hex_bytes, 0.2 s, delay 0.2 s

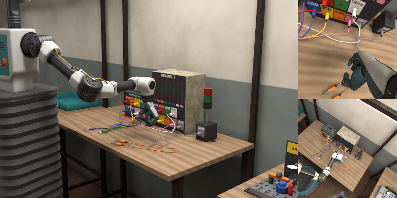R -32 502 1694, -53 84 -7, 82 53 22, 12, tips 17 27 107, 17 66 108, 6 43 75, -10 40 66, -21 40 59. Base. Camera 1435, 0 21 98, 100 0 0

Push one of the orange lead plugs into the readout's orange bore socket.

7CC7968508697C155CDEF800800800800800800800800800800800800800800800800800800
